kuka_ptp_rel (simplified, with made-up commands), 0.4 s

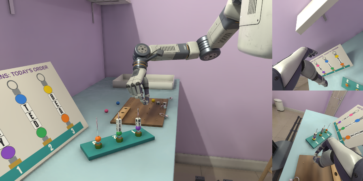R joints 21 52 -32 98 94 -76 -43, 419 -242 100, -32 11 -94, 35 94 -1, 2, tips 15 34 124, 16 58 125, 7 44 66, -9 40 58, -21 40 53. L joints 101 10 -71 77 62 -97 61, 625 -19 495, 0 0 -100, -100 0 0, 96, tips 15 12 123, 21 -106 124, 4 -106 125, -13 -107 122, -28 -104 102. Torso joints 790. Camera 281 565 364, 21 -94 -26, -98 -21 -2

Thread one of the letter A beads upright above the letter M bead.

R: PTP_REL {A1 0.90, A2 -3.47, A3 -2.30, A4 13.78, A5 -14.49, A6 7.71, A7 30.45}
R: GRIP(0.0)
R: SET_thumb({thumb_x 1.0, thumb_y -0.1, thumb_z -0.7})
R: SET_middle({middle_x 0.1, middle_y 0.1, middle_z -2.4})
R: SET_ring({ring_x -0.9, ring_y 0.9, ring_z -1.2})
R: SET_little({little_x -0.4, little_y 1.1, little_z -1.7})
